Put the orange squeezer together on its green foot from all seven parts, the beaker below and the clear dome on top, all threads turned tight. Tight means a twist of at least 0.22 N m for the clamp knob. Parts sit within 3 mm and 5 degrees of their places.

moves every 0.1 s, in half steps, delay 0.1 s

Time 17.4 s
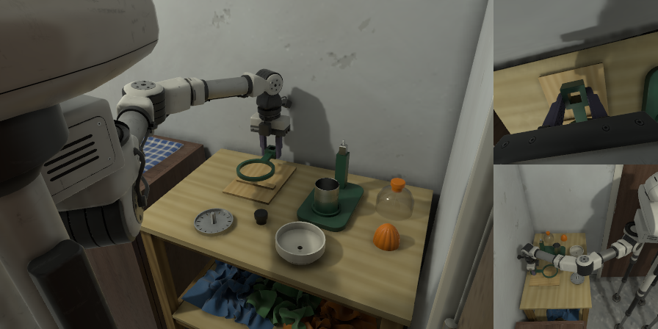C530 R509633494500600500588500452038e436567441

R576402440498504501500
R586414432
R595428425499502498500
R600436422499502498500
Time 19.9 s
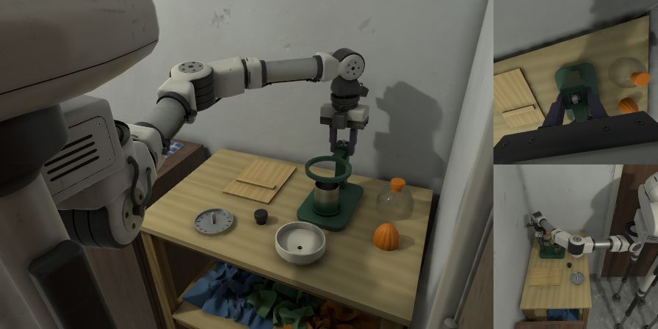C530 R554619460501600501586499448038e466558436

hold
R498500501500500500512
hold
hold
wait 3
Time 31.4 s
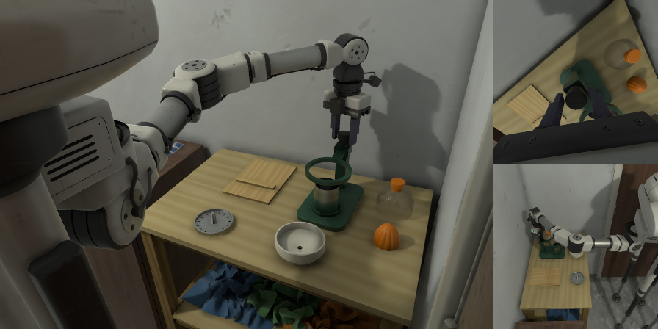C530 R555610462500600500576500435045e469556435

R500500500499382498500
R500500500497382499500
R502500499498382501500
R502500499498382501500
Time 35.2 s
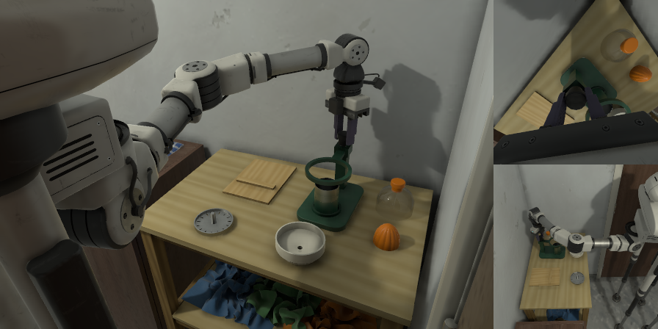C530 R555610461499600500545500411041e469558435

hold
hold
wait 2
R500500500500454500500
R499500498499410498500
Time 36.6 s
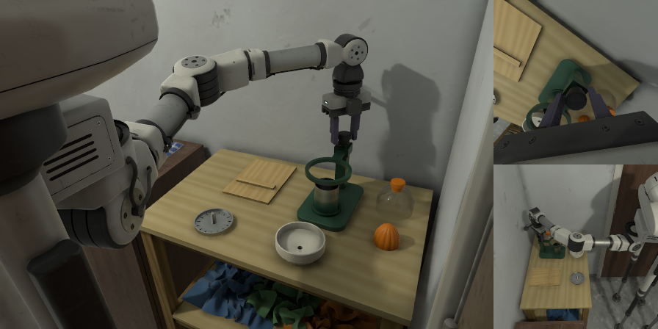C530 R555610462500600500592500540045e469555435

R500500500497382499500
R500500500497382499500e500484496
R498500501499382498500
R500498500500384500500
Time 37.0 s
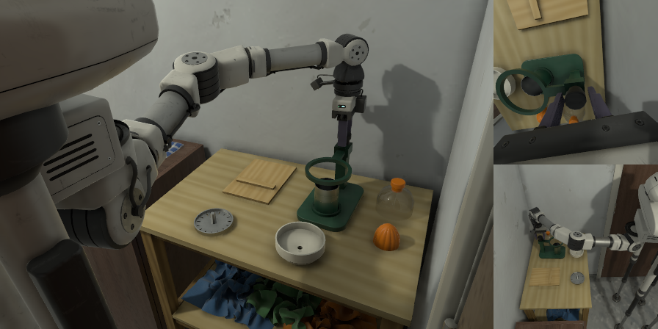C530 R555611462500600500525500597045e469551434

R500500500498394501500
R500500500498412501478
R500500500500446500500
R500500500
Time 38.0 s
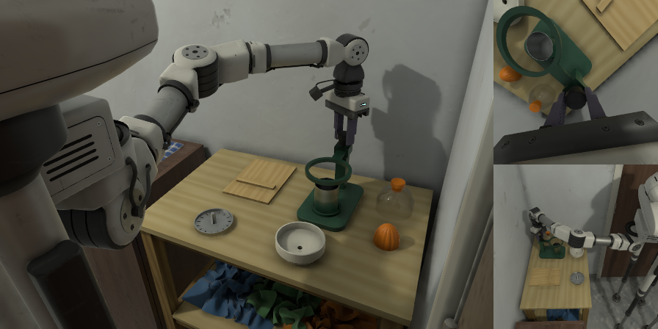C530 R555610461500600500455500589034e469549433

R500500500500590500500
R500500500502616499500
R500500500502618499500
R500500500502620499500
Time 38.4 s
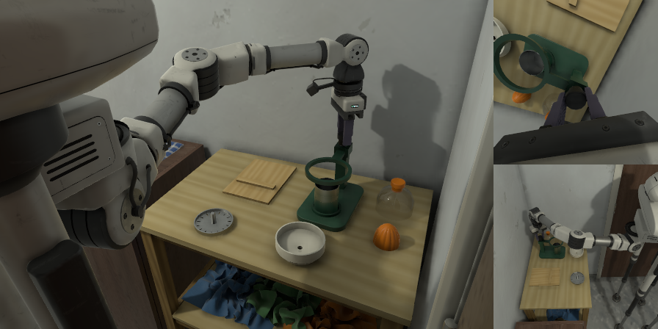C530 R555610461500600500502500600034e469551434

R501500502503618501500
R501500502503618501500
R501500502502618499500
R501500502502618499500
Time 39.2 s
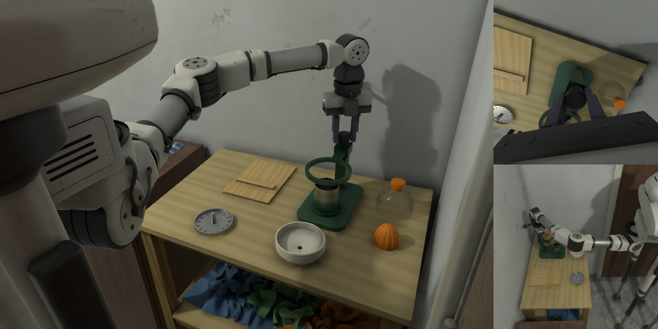C530 R555610461499600500598501482034e469556435

R501500502501616497500
R501500502501604497500
R501500502501588497511
R501500502502554499500
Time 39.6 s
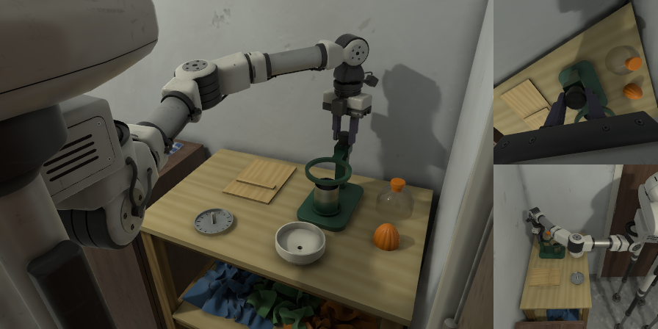C530 R555610461499600500559500419034e469558435

hold
hold
hold
hold
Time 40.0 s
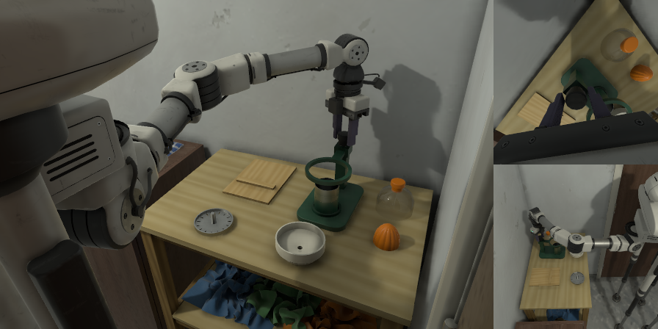C530 R555610462500600500545500411045e469558435

hold
hold
R500500500499454498500
R500500500497410499500
R500500500498384501500
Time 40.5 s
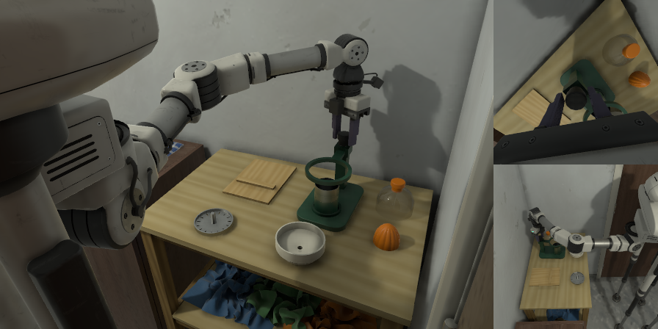C530 R555610462500600500569500427045e468557435

R502500499498382501500
R500500500500382500500
R500500500499382498500
R500500500499382498500
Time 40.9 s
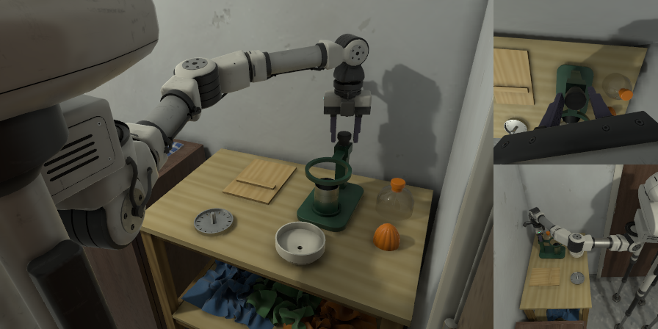C530 R555610462500600500600500500045e469556435

R500500500497382499500
R500500500498382501500
R500500500498382501500
R500500500500382500500e500482496
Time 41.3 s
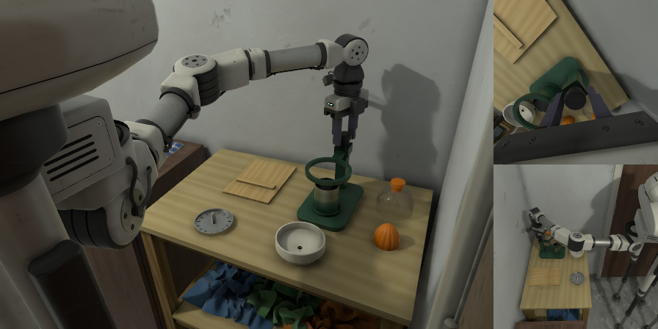C530 R555610461500600500576500565045e469555435

R500500500499380498500
R499500498499380498500
R500500500497384499500
R500500500498396501500
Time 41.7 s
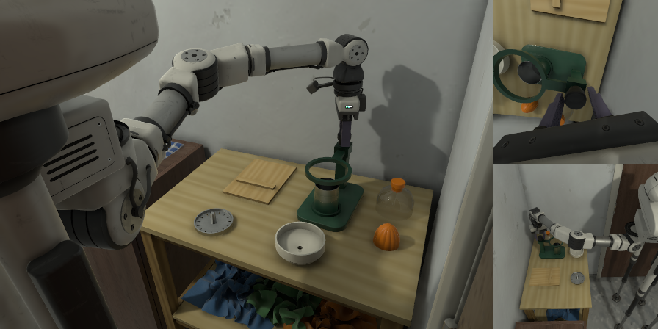C530 R555611461500600500494500600045e469551434

R500500500498414501478
R502500499500448500500
R500500500500478500500
hold
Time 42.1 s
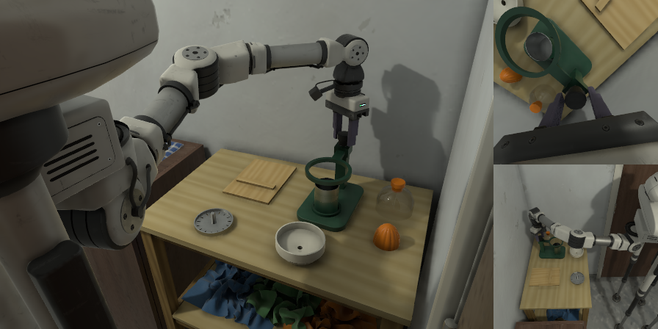C530 R555611461500600500455500589045e469550433

hold
hold
hold
hold
R500500500502546499500
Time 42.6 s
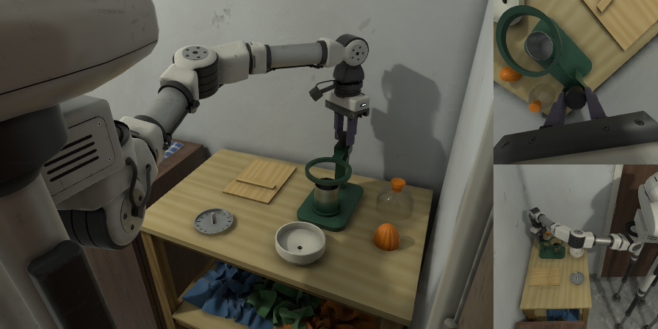C530 R555611461500600500455500589034e469550433

R500500500502592499500
R500500500502616499500
R500500500503618501500
R500500500503618501500
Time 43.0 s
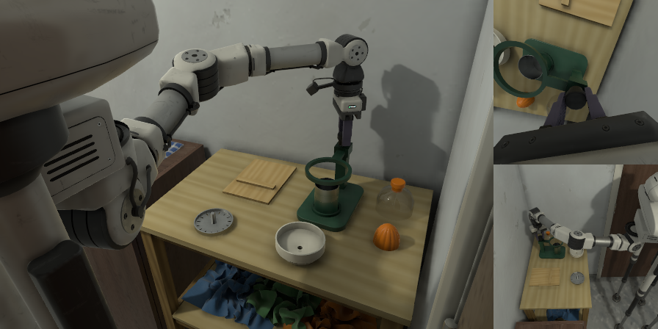C530 R555611461500600499512501599034e469552434

R500500500503618501500
R500500500502618499500
R500500500503618498500
R501500502503618498500
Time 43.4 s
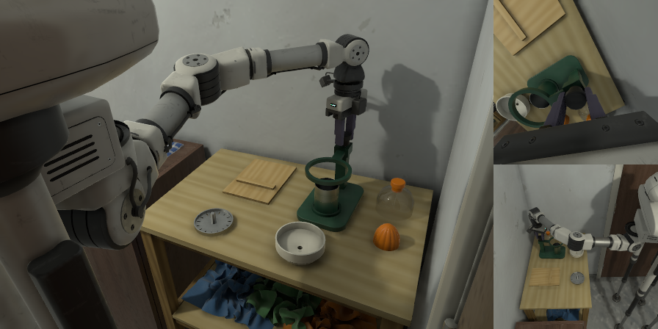C530 R555611461499600499581501559034e469554435

R501500502502620499500
R501500502502620499500
R501500502501618497500
R501500502501618497500
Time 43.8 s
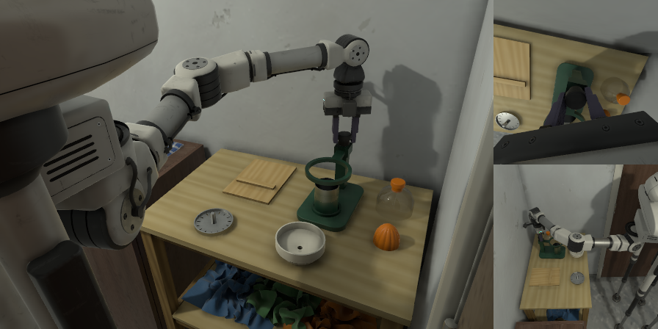C530 R555611461499600500596501472034e469556435

R501500502502616499500
R501500502501606497500
R501500502501588497511
R501500502502552499500
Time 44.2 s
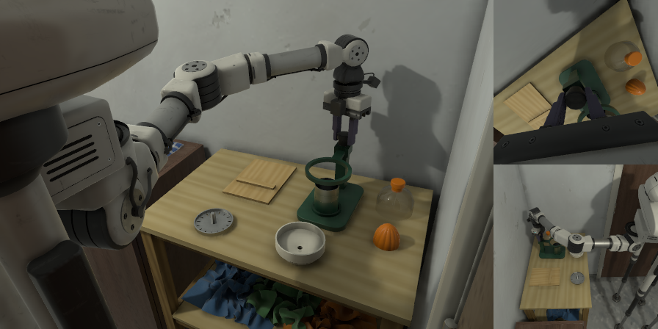C530 R555611461500600500559500419034e469558435

R501498502500522500500
hold
R500500500
hold
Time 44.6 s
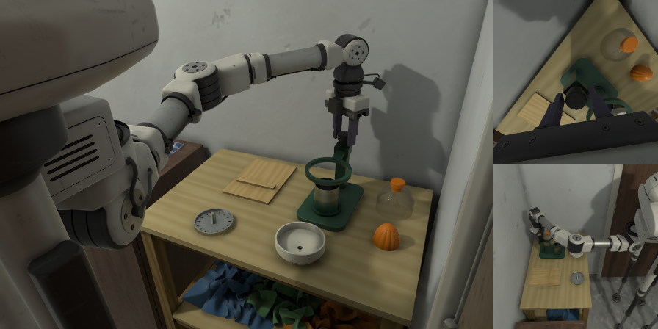C530 R555610461500600500545500410045e469558435

hold
hold
R500500500500454500500
R500500500500408500500
R500500500499382498500
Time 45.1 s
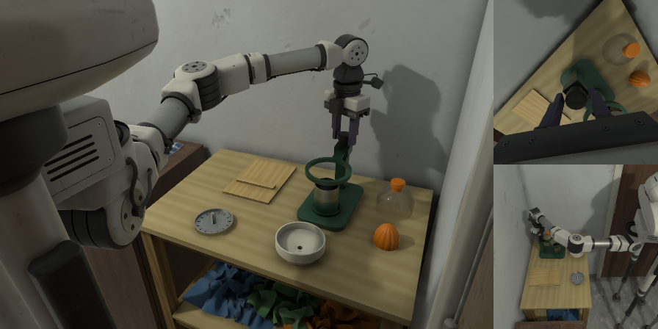C530 R555611461500600500569500427045e469557435

R500500500499382498500
R500500500497382499500
R502500499498382501500
R502500499498382501500
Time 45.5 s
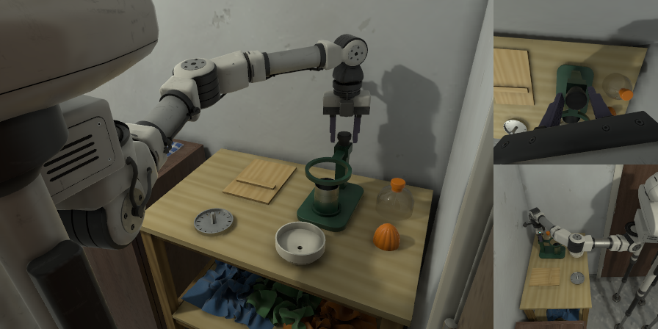C530 R555611461500600500599500490045e468556435

R500500500500382500500
R500500500499382498500
R500500500499382498500
R500500500497382499500
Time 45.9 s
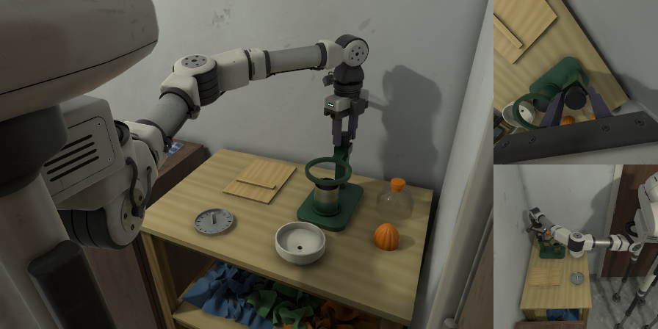C530 R555611461500600500569500573045e469554435

R500500500498382501500e501482495
R500500500498382501500
R500500500500384500500
R500500500499394498500
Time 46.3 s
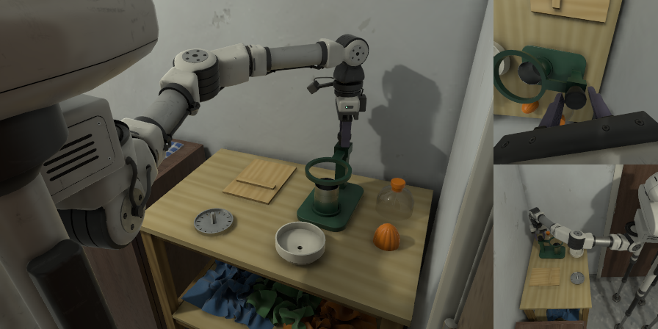C530 R555611461500600500505500600045e469552434

R500500500500412500478
R500500500500446500500
hold
hold
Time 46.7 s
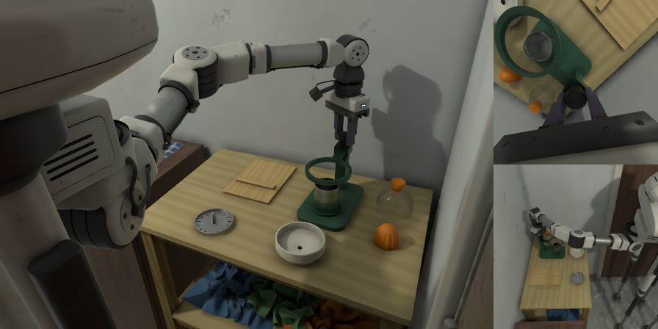C530 R555611461500600500454500589034e469550434

hold
hold
R500500500500546500500
R500500500500590500500
R500500500500616500500
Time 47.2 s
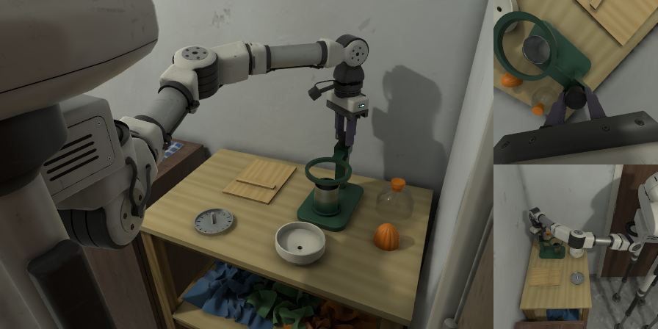C530 R555611461500600500482500598034e469551434

R500500500500618500500
R500500500502620499500
R500500500502618499500
R498500501503618501500
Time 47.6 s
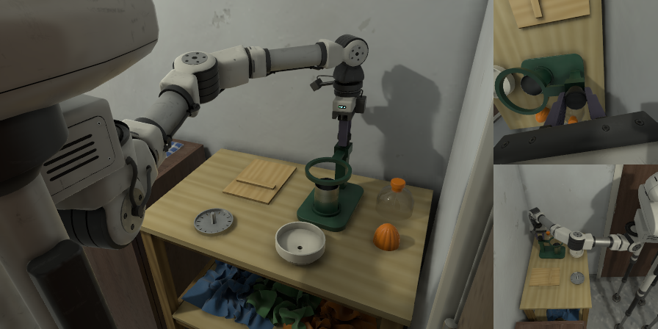C530 R555611461500600499559501581034e469553435

R498500501503618501500
R499500503502618499500
R501500502502618499500
R501500502502618499500
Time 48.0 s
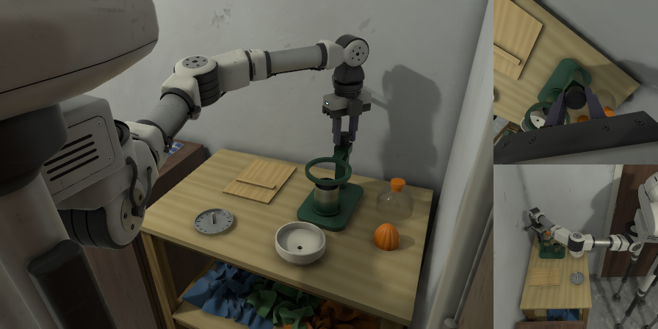C530 R555611461499600500599501512034e469556435

R501500502502620499500
R499500503501620497500
R499500503501616497500
R501500502502604499500
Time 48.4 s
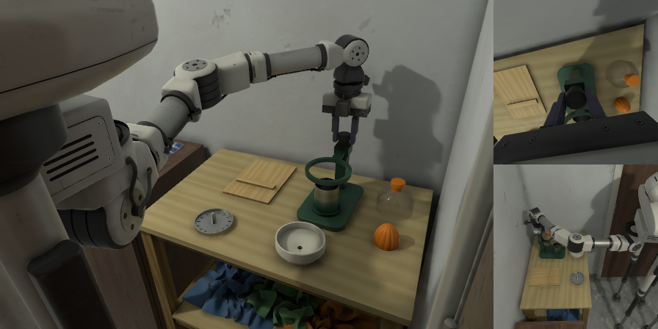C530 R555611461499600500583500444034e469557435

R501500502502586499511
R501500502502554499500
hold
hold
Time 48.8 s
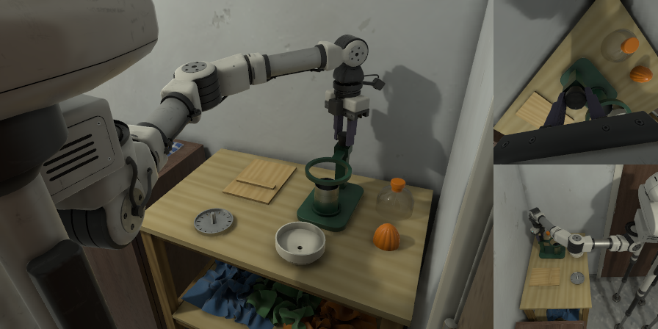C530 R555611461500600500545500411038e469558436

hold
hold
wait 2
R500500500497456499500
R500500500497410499500
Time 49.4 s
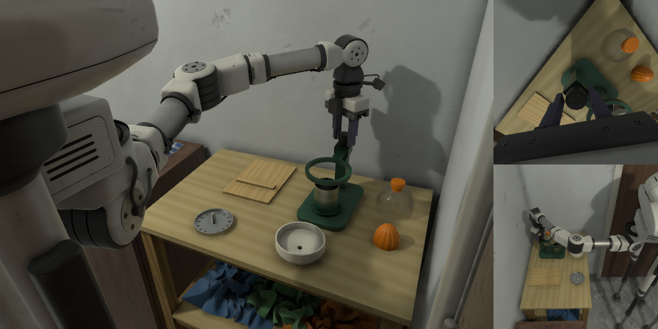C530 R555611462500600500545501411045e469558436

R500500500498384501500
R500500500500382500500
R502500499500382500500
R500500500499380498500
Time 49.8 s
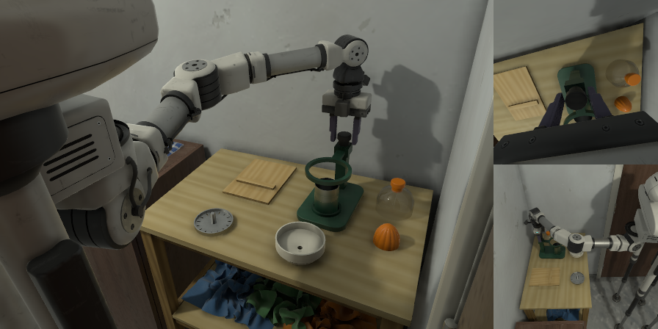C530 R555611461500600500592500460045e469557435

R500500500497382499500
R498500501498382501500
R500500500498382501500
R502500499500380500500
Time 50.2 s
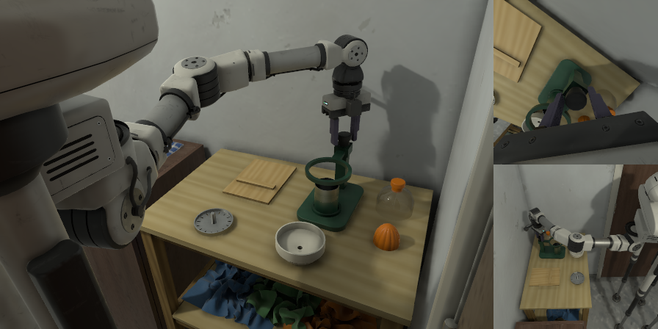C530 R555611461500600500587501549045e469555435

R500500500499382498500
R500500500499382498500
R500500500497382499500
R500500500498384501500e503482494
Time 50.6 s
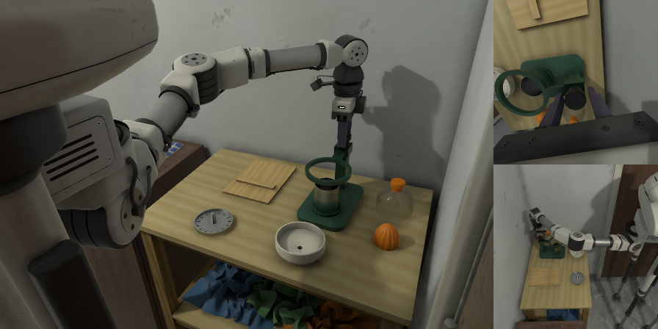C530 R555611462500600500534500594045e468553435

R500500500500396500500
R500498500500412500478
R500500500500446500500
hold
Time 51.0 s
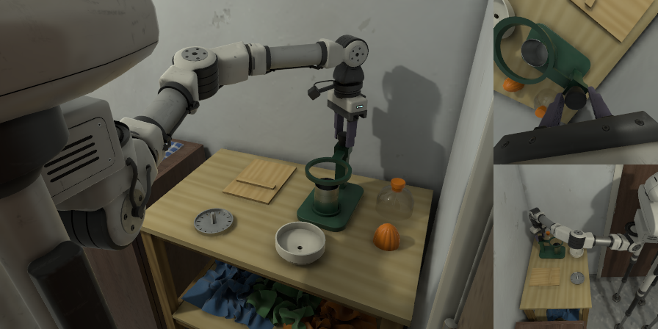C530 R555611461500600500458500591045e469550434

hold
R500500500500500500500
hold
hold
hold
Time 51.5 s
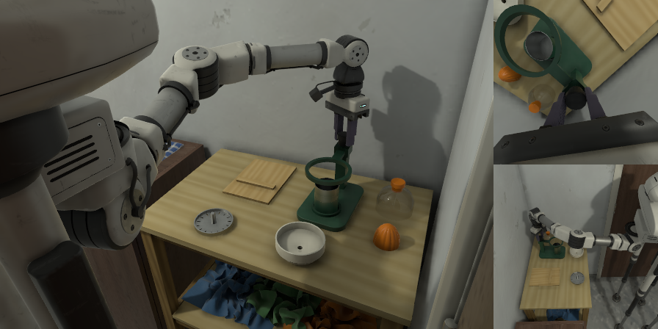C530 R555611461500600500455500589034e469550434

R500500500500546500500
R500500500500592500500
R500500500500616500500
R500500500502618499500
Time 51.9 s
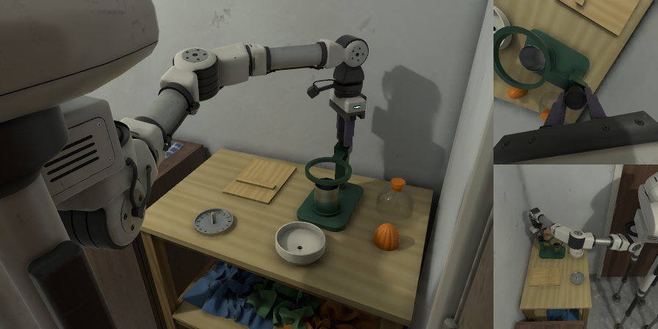C530 R555611461500600500502500600034e469552434

R500500500502618499500
R500500500502618499500
R500500500503618501500
R501500502502620499500
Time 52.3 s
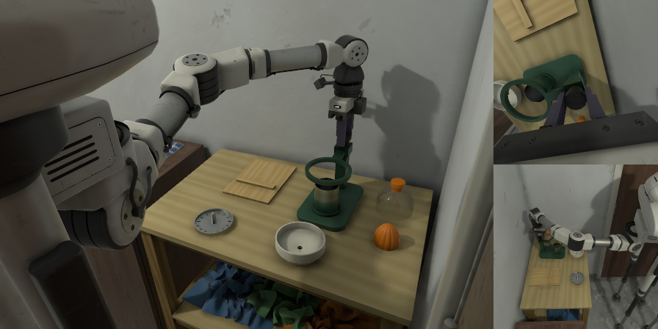C530 R555611461500600499567501574034e469554435

R501500502502620499500
R501500502502618499500
R501500502503618498500
R501500502501618497500
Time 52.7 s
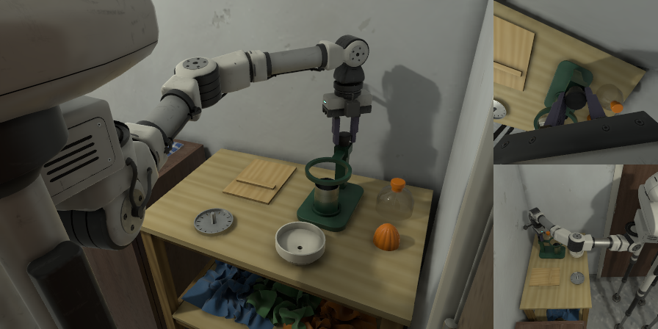C530 R555611461499600500600501502034e469556435

R501500502501618497500
R501500502501616497500
R501500502501606497500
R501500502502588499511
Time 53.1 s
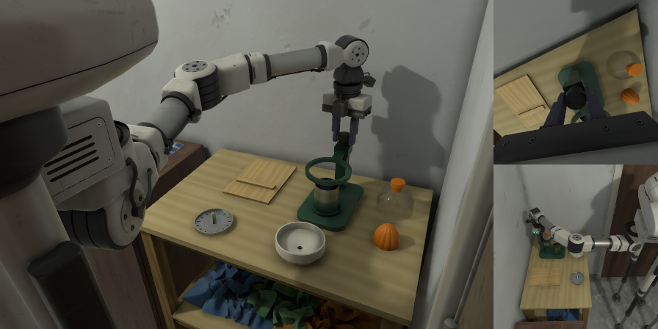C530 R555611461499600500565500424034e469558435

R501500502502552499500
R501498502499522498500
hold
R500500500500500500500
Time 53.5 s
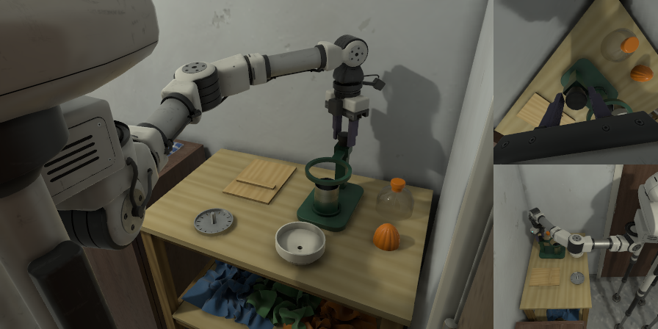C530 R555611462500600499545499411045e469558436

hold
hold
hold
R500500500500454500500
R500500500500408500500
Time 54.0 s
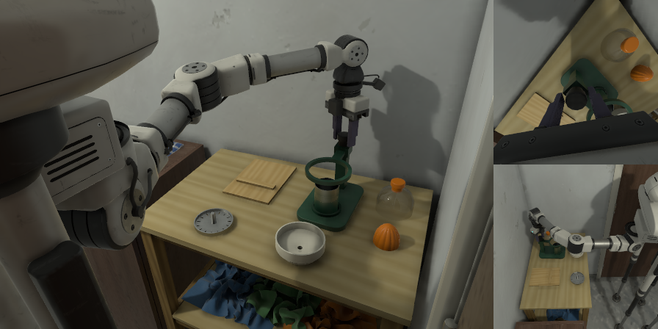C530 R555611462500600500545500411045e469558435

R500500500500384500500
R500500500497382499500
R500500500497382499500
R500500500497382499500
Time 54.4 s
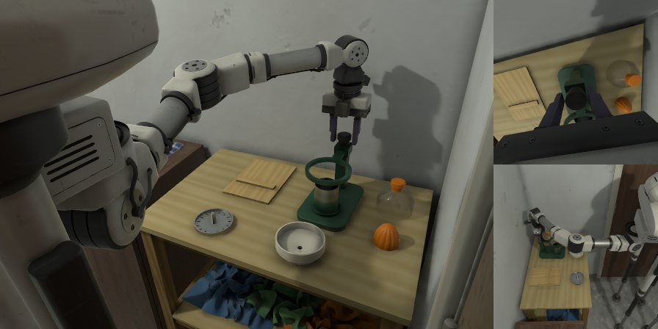C530 R555611461500600500595500470045e469557435

R500500500500382500500
R500500500500382500500
R499500498498382501500
R501500497497382499500
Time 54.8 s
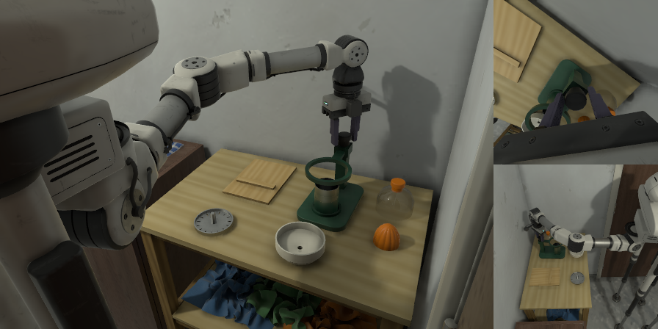C530 R555611462500600500592500539045e469555435

R500500500499380498500
R501500502500380500500
R500500500498382501500
R502500499498384501500e503482494
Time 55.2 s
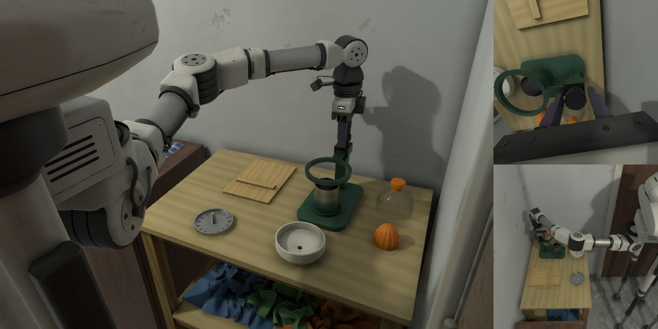C530 R555611462500600500534500594045e469553435

R500500500500396500500
R500498500500414500478
R499502498499448498500
R500502500499478498500
